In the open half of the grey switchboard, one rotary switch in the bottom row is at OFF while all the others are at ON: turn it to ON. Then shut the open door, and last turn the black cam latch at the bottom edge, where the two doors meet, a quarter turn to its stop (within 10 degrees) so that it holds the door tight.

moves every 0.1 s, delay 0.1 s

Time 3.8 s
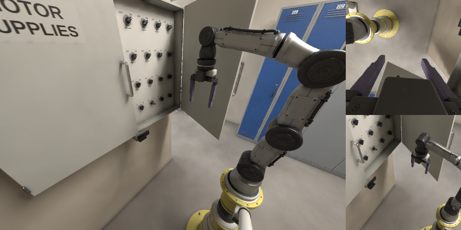C530 R528551373500600503422498563080e582506325

hold
R498502504502502502500
R494506510504506505493
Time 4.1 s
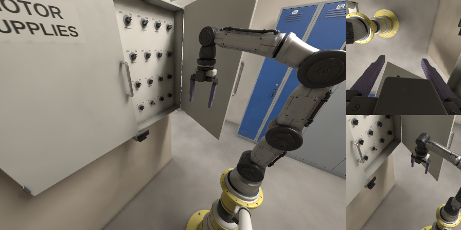C530 R528551374499600505423496564080e582506324

R487514521508511511500
R479522533513518517487
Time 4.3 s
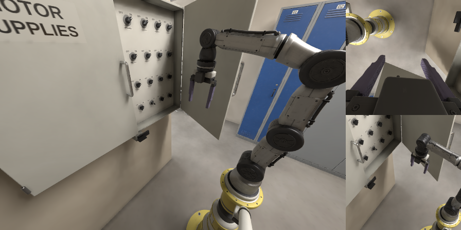C530 R525554378491599510429487569073e583506323

R473526541515523522500
R471528545514524525492
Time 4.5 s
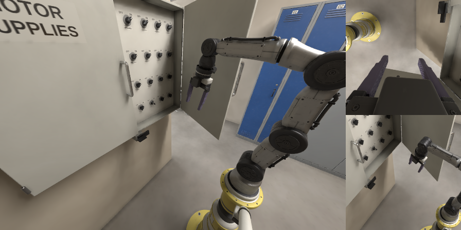C530 R519560387479595524446468578066e585507322

R471528547511524526500
R470527547509524526492
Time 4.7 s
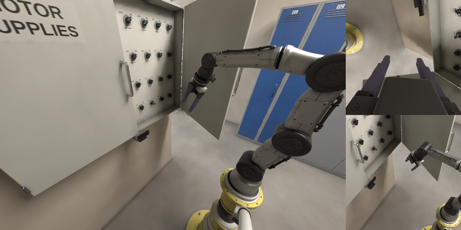C530 R512566397467587536468453582058e584507322

R470527546505523525500
R471527545501522524490
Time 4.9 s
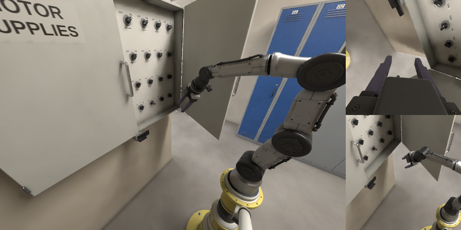C530 R506572407458578546493446584050e580508326

R471526545502518521500
R469525545505512518495
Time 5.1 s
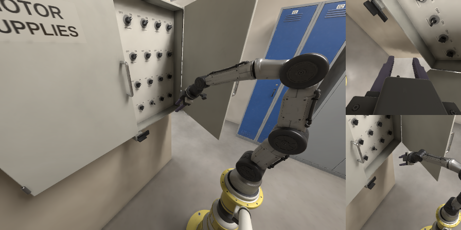C530 R499578417453571553513446583040e574508333

R468523545510507518500
R468520545517503518500
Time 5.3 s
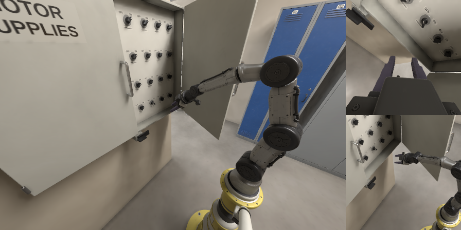C530 R492583427448560560525443578035e566511341

R469515541520499519500
R471509535521495520500
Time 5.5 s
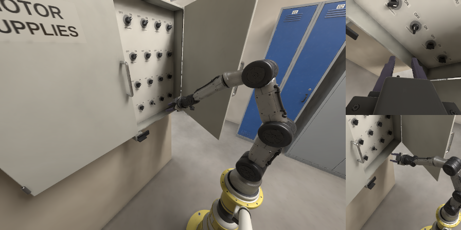C530 R487586435443548567532438572035e563513345

R472505528520491520500
R473503524518489519500
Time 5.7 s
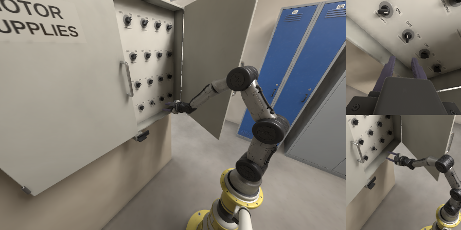C530 R479588443431523569540432562035e553522360

R478502518514491515500
R484501513510494509500
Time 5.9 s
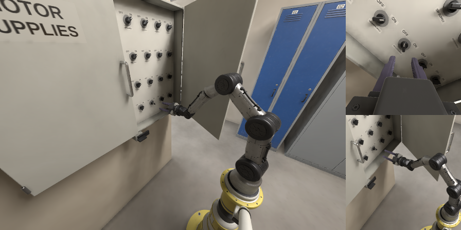C530 R474589448424507565543430557035e548529368

R490499508506497505500
R496500503
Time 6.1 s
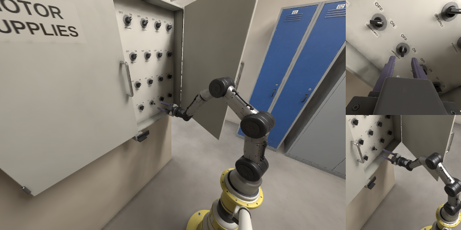C530 R471589449423501563544429555035e547531371

hold
hold
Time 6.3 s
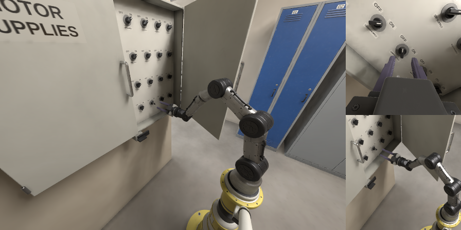C530 R471588450423500563545429555035e546532372

R500500501500500500497
R498500502
R495501505500500500497
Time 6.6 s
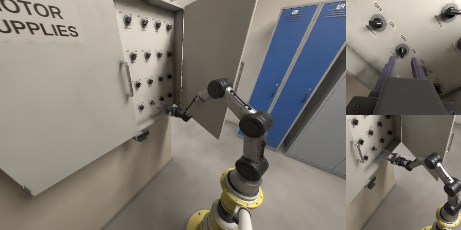C530 R471588450423500563545429555032e546532372

R491502508
R487501512500500500496
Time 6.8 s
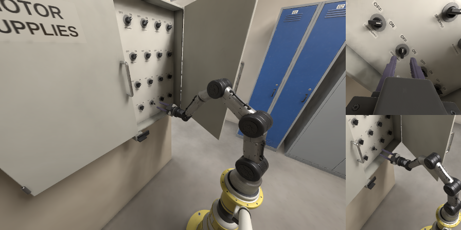C530 R469589451423500563545429555029e545534374

R484502514
R483502515
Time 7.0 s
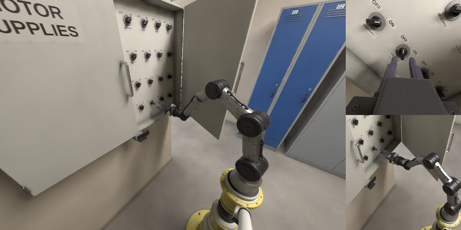C530 R466589454423500563545429555025e543535376

R483501514
R485500512
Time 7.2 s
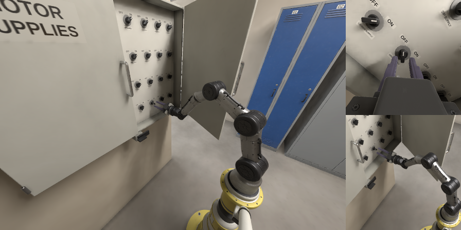C530 R462590458423500563545429555025e540538378

R490500509
R494501505
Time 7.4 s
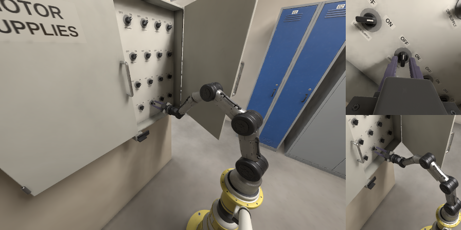C530 R459589460423500563545429555025e539538378

R497500502
R499500501
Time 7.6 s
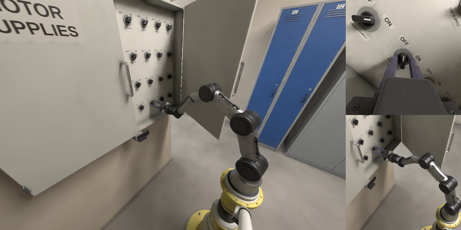C530 R458590461423500563545429555025e539539379

hold
R500500500500500500475
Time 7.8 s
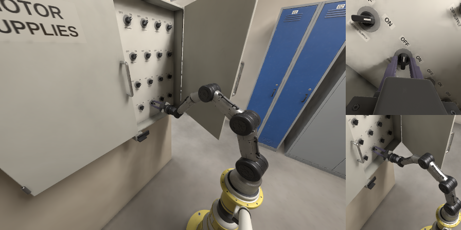C530 R458590461423500563545429555025e538540379

hold
hold
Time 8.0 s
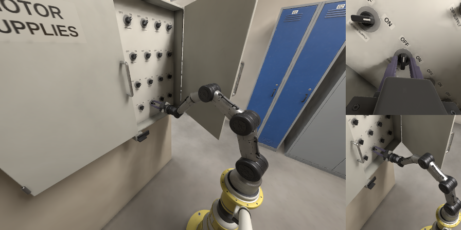C530 R458590461423500563545429555020e538540379

hold
hold
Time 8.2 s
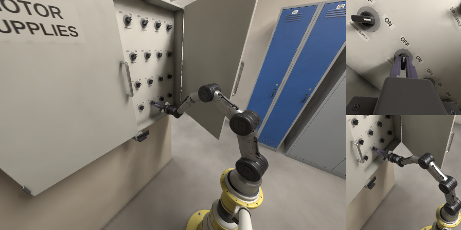C530 R458590461422500563545429555010e538540379

hold
R501500500490500508500
R501500500479500517500
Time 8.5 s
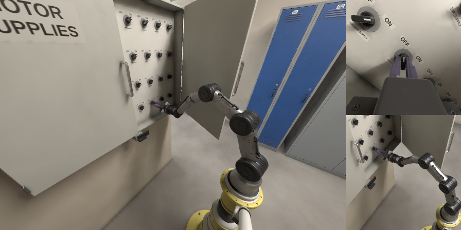C530 R458590461422500563548435559010e538539379

R501500500470500524500
R501500500465500529500
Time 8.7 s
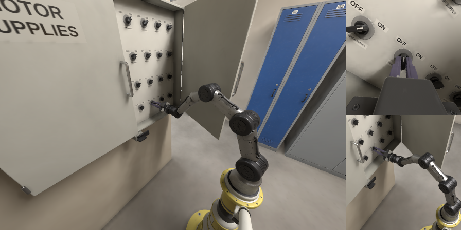C530 R458590461422500563558459571010e538539379

R501500500463500531500
R501500500462500531500
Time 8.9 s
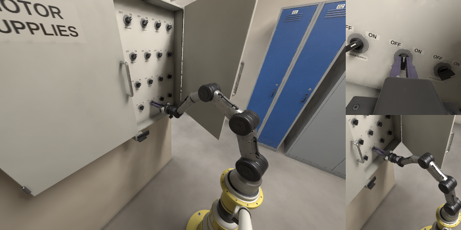C530 R458590461422500563563495578010e538539379

R501500500463500531500
R501500500464500529500
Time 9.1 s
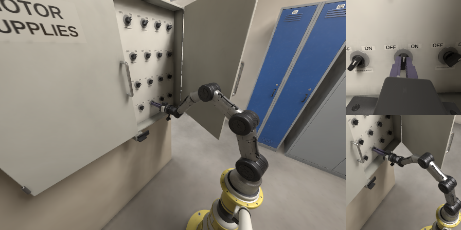C530 R458590461422500563561523576010e538539380

R501500500470500525500
R501500501477500519500
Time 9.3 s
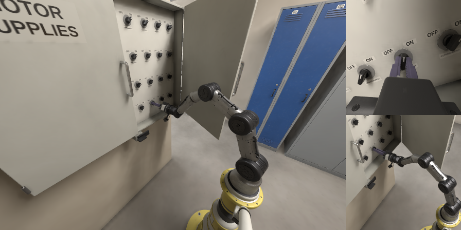C530 R458590461422500563553554565010e538539380

R501500501487500511500
R501500501495500504500
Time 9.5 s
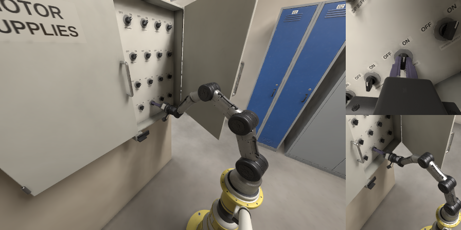C530 R458590461422500563545570555010e538539380

hold
hold
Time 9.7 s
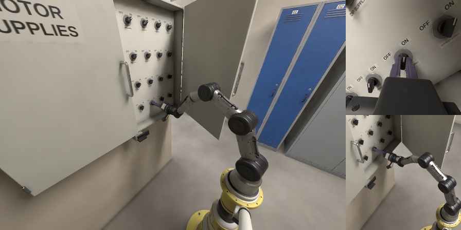C530 R458590461422500563544571555010e538539380

R501500501500500500514
hold
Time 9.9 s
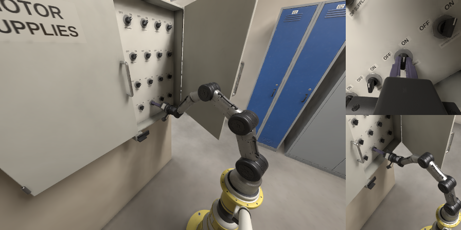C530 R458590461422500563544571555010e538539380

hold
hold
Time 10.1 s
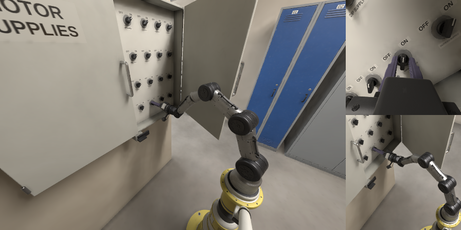C530 R458590461422500563544571555024e538539380

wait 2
R507500494
R516500486499501500500
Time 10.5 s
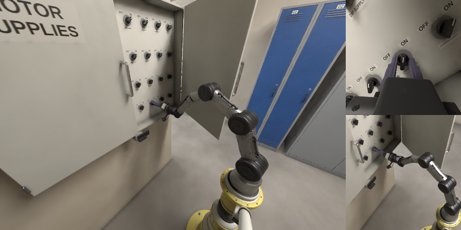C530 R458590461422500563544571555024e539538379

R529499477491503504500
R540500468480505508500
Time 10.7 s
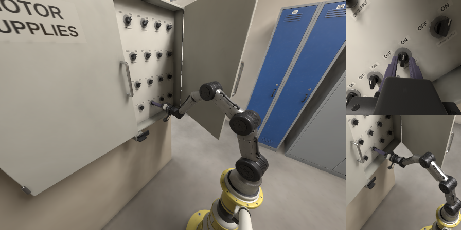C530 R463590457423501564545573552024e542534375

R545500464469508514500
R546501463461511519476
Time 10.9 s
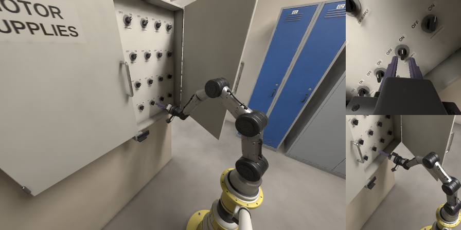C530 R473590449426507567540584535024e548527368

R548501461460514517500
R550501460464515511500
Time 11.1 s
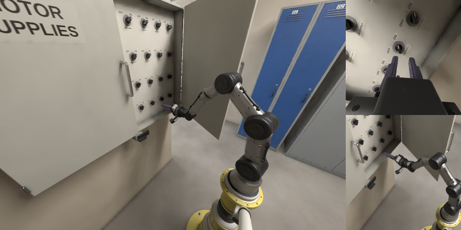C530 R481590443429515569532594512017e552523363

R550502459473514501500
R551501458481511492500
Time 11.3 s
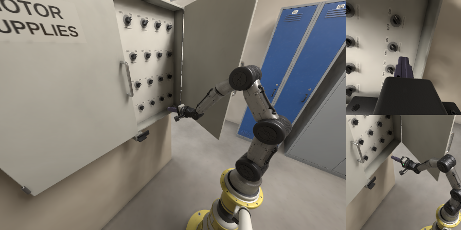C530 R492590434435528571523596482000e560516352

R552501457484508488500
R552501457485506488500
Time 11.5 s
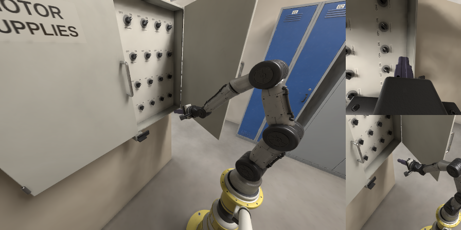C530 R506590422445545570527589464000e574510333

R552501457487505490500
R552500458488506491500
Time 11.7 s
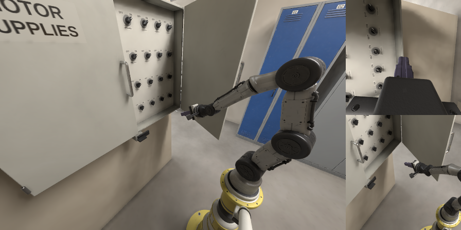C530 R515590415451554568531584456000e578510327

R551499461491507494500
R550499464495508497500
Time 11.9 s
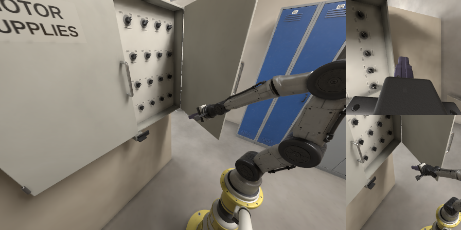C530 R526590406457563565534578447000e587510314

R548500468497510498500e522527440
R547500472498511498500e514536439
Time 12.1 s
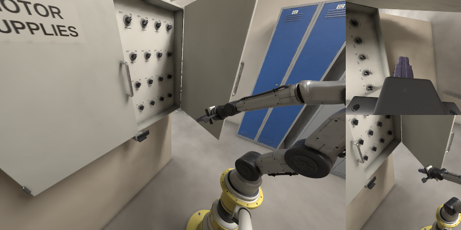C530 R537590397462566565532575442000e593514301

R545499477499513499500e503537444
R543498482499515499500e491533452
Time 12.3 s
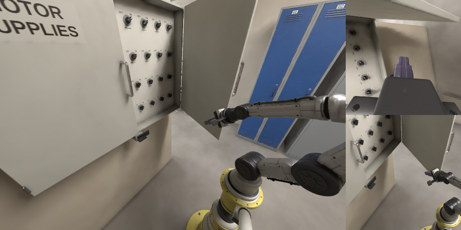C530 R547590391468567567528574439000e597522287

R542498488499516499500e480529462
R541497494499518499500e470524471
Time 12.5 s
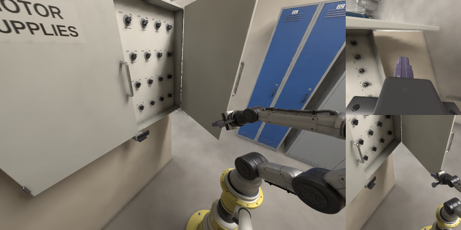C530 R557590387476568570521574436000e595530276

R540498502499519499500e460511487
R538501511499519499500e458496504
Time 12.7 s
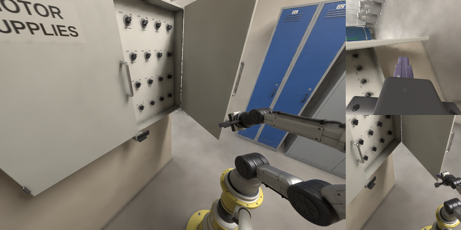C530 R567589385488568572510573433000e584536269

R530502521498515499500
R521502528497509500500
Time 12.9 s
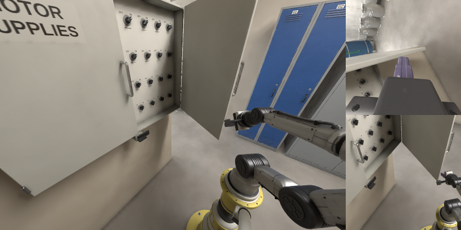C530 R574589387496569573503573431000e579535270

R513501528498505500500
R507500523498503499500
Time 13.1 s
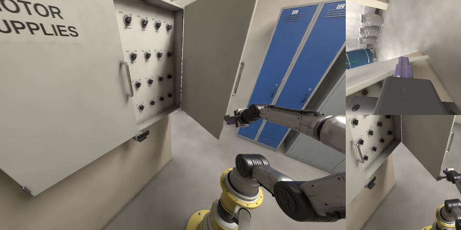C530 R579590395502571570497570429000e574527282

R502500514
hold
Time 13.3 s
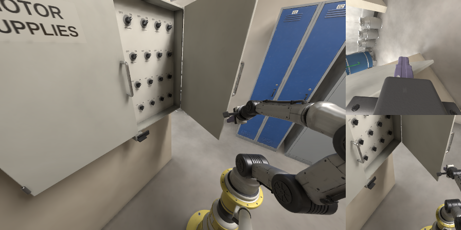C530 R580590399503572570497570428000e575525285

hold
hold
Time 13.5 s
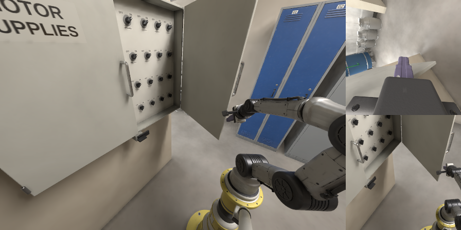C530 R580590400504572569497570428000e575524287

R492499499501497500500
R484499498503493500500
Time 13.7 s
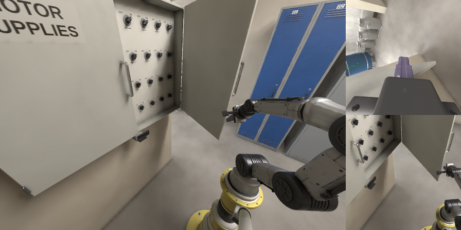C530 R579590400503572570497570428000e575524287

R478500497503491500500
R473500496503489501500
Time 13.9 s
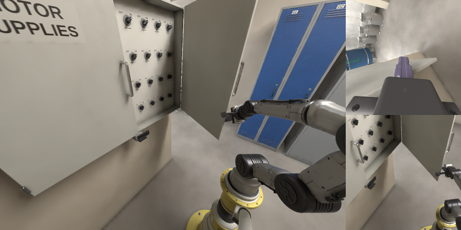C530 R575590400499570571502571430000e577525285

R466500494503486501500
R461500490502483500500
